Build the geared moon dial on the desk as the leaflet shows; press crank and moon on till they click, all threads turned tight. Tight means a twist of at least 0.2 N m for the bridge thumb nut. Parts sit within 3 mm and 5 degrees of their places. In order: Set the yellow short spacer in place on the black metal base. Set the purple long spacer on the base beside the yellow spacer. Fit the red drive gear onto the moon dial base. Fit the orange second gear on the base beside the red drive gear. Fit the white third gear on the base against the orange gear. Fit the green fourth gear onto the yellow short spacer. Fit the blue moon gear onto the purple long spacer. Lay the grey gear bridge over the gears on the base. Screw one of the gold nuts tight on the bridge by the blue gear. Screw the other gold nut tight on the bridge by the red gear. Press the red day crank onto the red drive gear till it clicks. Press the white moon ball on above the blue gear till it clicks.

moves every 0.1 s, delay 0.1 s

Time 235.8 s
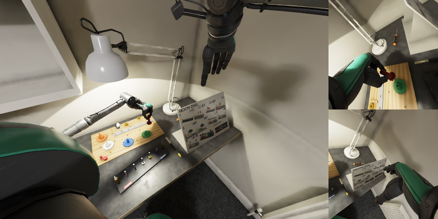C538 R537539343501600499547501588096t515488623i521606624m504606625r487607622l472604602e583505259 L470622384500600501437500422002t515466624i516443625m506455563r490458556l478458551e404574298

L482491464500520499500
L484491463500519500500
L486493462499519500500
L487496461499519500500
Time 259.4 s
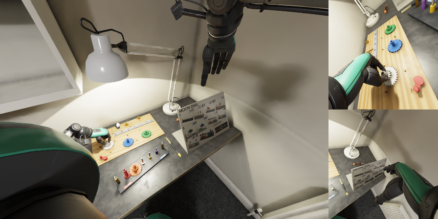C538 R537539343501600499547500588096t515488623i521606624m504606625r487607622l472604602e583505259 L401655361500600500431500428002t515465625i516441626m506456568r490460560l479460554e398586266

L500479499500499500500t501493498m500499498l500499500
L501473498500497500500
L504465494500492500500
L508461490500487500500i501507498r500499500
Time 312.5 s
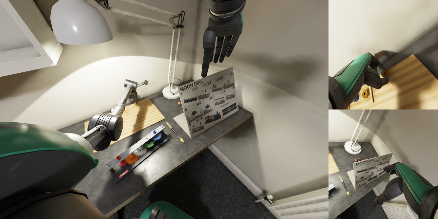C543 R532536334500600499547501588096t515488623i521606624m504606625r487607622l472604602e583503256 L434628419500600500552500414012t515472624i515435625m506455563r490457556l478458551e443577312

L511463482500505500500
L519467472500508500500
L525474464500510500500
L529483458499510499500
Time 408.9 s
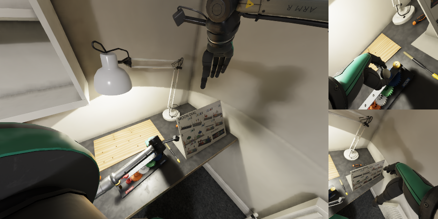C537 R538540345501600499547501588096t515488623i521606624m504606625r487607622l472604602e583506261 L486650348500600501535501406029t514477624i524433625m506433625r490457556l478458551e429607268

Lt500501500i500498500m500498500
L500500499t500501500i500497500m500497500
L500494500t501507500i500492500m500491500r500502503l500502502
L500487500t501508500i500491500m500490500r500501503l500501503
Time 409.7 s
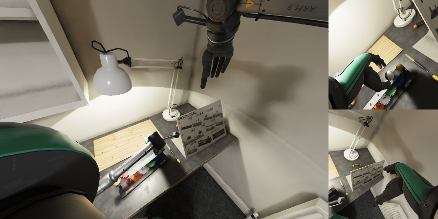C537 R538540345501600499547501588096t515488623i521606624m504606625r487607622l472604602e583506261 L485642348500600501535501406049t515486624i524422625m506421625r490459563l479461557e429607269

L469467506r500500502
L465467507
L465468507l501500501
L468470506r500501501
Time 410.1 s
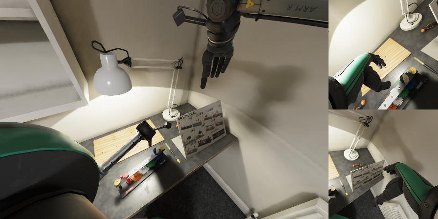C537 R538540345501600499547501588096t515488623i521606624m504606625r487607622l472604602e583506261 L474628350500600501535501406049t515486624i524422625m506421625r490459565l478461559e422603270

L474476505
L480482504
L488489502
L494495501
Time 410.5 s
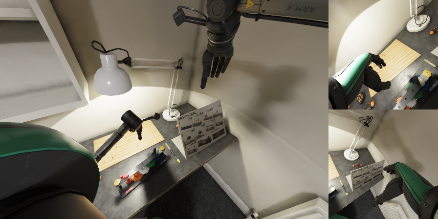C537 R538540345501600499547501588096t515488623i521606624m504606625r487607622l472604602e583506261 L463618352500600501535500406049t515486624i524422625m506421625r490460566l479461559e416601270

hold
L499499500
hold
L500500500
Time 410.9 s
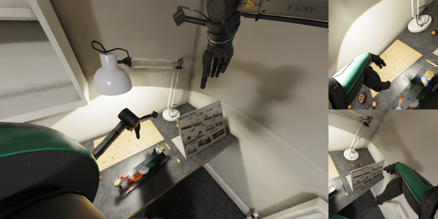C537 R538540345501600499547501588096t515488623i521606624m504606625r487607622l472604602e583506261 L461616353500600500535500406049t515486624i524422625m506421625r490460566l479461559e416600270

hold
hold
hold
L500500500
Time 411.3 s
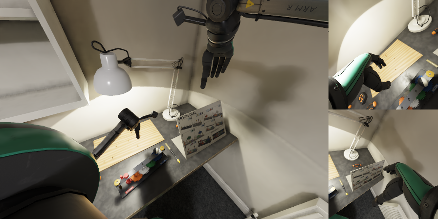C537 R538540345501600499547501588096t515488623i521606624m504606625r487607622l472604602e583506261 L461617353500600501535500406049t515486624i524422625m506421625r490460566l479461559e416600270

hold
hold
hold
hold
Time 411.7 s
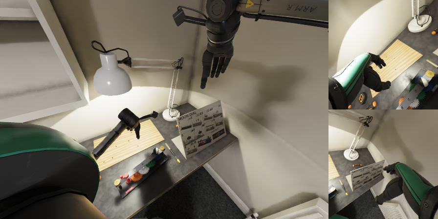C537 R538540345501600499547501588096t515488623i521606624m504606625r487607622l472604602e583506261 L461617353500600501535500406049t515486624i524422625m506421625r490460566l479461559e416600270

hold
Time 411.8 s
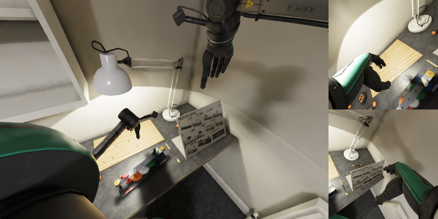C537 R538540345501600499547501588096t515488623i521606624m504606625r487607622l472604602e583506261 L461617353500600501535500406049t515486624i524422625m506421625r490460566l479461559e416600270

hold
L500500500
done
